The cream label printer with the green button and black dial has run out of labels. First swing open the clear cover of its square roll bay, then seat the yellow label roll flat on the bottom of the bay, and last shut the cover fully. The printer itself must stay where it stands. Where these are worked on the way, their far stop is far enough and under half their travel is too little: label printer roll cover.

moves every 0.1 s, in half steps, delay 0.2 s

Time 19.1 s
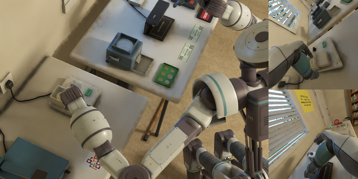C555 R598833641420554527524487596119t521486652i530630654m506630655e729872621 L464890499470595504489501401040t521484653i522400655m508446593e540845382

hold
hold
hold
hold
L503484497500496500500
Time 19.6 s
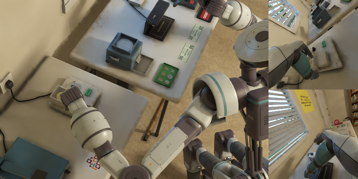C555 R598833642420554527524487596119t521486652i530630654m506630655e729871621 L464891499470595504489501401040t521484653i522400655m508446593e540846382

L510466495500492500500
L528448487500486500500
L547440478500480500500
L565446467499478499500
L577458459499478499500e560494455
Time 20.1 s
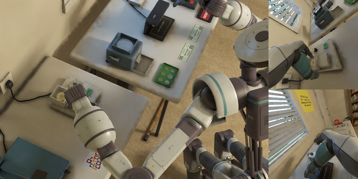C555 R598834641420554527524487596119t521486652i530630654m506630655e729871621 L469881496469595501499501400040t521484653i522400655m508446593e545845378

Re500498500 L577466457500480500500e567492453
L572472460500482500500
L557480470499486499500
L536486481499490499500
L517494491
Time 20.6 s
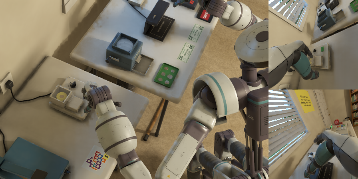C555 R599833641420554527524487596119t521486652i530630654m506630655e730871621 L488872486469595495517500401040t521484653i522400655m508446593e561844367

hold
hold
hold
hold
hold
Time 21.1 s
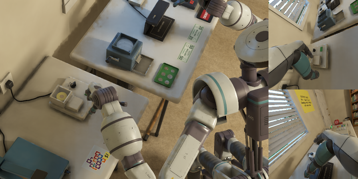C555 R598833641420554527524487596119t521486652i530630654m506630655e730871621 L490871485470595494519500402040t521484653i522400655m508446593e562844366

hold
hold
hold
hold
hold
